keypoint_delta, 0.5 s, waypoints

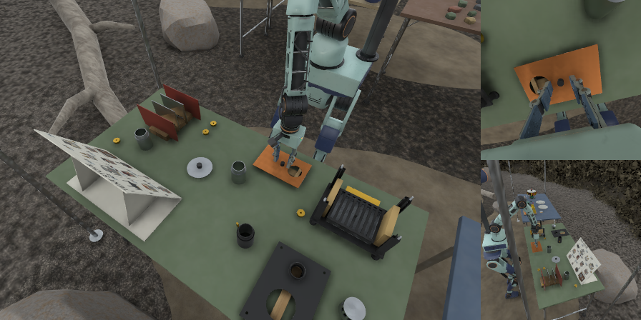R 164 813 615, 1 100 1, -84 0 55, 44. Base. Camera 866, 0 80 60, 100 0 0

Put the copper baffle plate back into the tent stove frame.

R501512500499500500499500500 B500500500
